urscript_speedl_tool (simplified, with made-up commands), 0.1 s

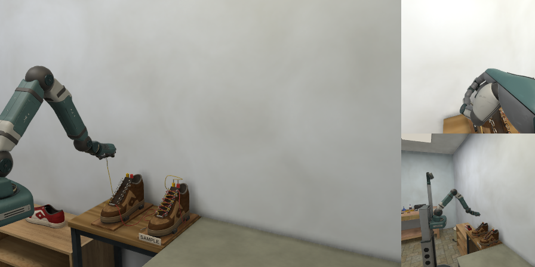R -448 612 1898, -20 74 64, 88 -14 45, 0, tips 18 37 107, 20 51 108, 7 44 64. Camera 876, 0 25 97, 100 0 0

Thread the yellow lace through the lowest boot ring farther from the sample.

speedl(in_tool([-0.103, -0.094, 0.185, 0.50, -0.95, -0.81]), a=5)
rq_move(255)
set_thumb([0.000, 0.000, 0.000])
set_index([0.000, 0.000, 0.000])
set_middle([0.000, 0.000, 0.000])
